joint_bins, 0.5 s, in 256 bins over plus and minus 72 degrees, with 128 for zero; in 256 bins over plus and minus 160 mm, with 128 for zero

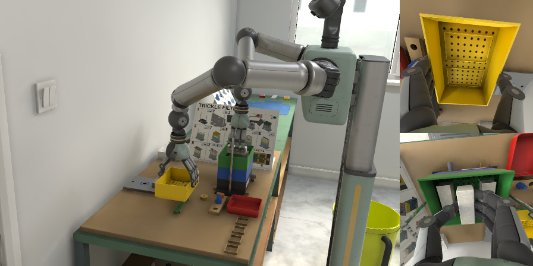R joints 107 2 -111 115 -63 6 112, 367 52 193, 0 4 -100, 0 100 4, 24, tips 0 -21 144, 23 21 146, 0 21 146, -23 21 146. L joints 101 44 -125 93 -63 7 -40, 546 313 124, -1 0 -100, 100 3 -1, 114, tips 0 66 146, 23 -66 148, 0 -66 148, -23 -66 147. Torso joints 774. Base. Camera 90 1653 739, 26 -92 -29, -96 -28 4

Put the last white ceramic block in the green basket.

124 129 124 129 134 121 127 19 128 128 128 128 128 128 128 128 128 128 128 128 128 128 128 128 128 128 128 201 128 128 128 128 128 128 128 128 128 128 128 128 128 128 128 128
